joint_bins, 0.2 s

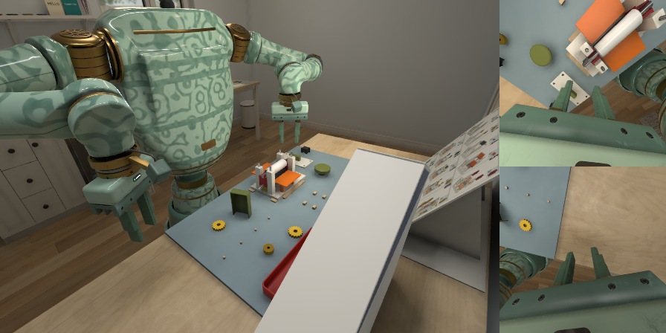R joints 80 75 -83 128 113 -102 54, 367 -327 160, 0 0 -100, 50 -87 0, 31. L joints 65 54 -74 136 110 -119 62, 328 203 135, 0 1 -100, -83 -55 0, 37. Torso joints 328. Base. Camera 739 -423 450, -61 63 -49, 74 67 -7

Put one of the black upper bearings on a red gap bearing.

128 128 128 128 128 128 128 73 107 163 137 131 106 157 135 87 128 128 128 128
